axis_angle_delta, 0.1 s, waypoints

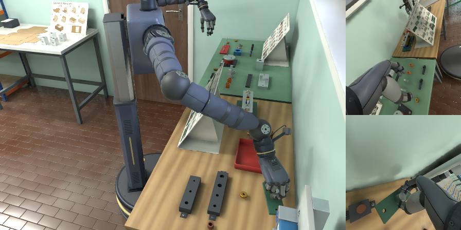R 394 -736 909, 0 0 -100, 25 -97 0, 16, tips 15 31 124, 25 62 126, 6 61 124, -10 43 56, -22 42 51. L 418 398 1094, 0 0 -100, -33 94 0, 57, tips 15 -11 124, 24 -82 125, 6 -83 126, -10 -40 66, -21 -40 59. Base. Camera -6 -1329 1672, 9 82 -56, 99 -13 -4

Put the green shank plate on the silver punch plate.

right position: 1.3 6.1 1.5; rotation: 0.03 -0.01 1.00 17.9; gripper: 0.1; thumb: 0.3 2.4 -0.9; index: -0.4 -1.5 -0.6; middle: 0.0 -0.9 -0.4; ring: 0.0 0.0 0.0; little: 0.1 -0.1 0.1
left position: 0.0 0.1 0.0; rotation: -0.86 -0.51 -0.02 0.1; gripper: 5.6; thumb: 0.0 0.0 0.0; index: 0.0 0.0 0.0; middle: 0.0 0.0 0.0; ring: 0.0 -0.1 -0.1; little: 0.0 0.0 0.0
base: 0.0 0.0 0.0
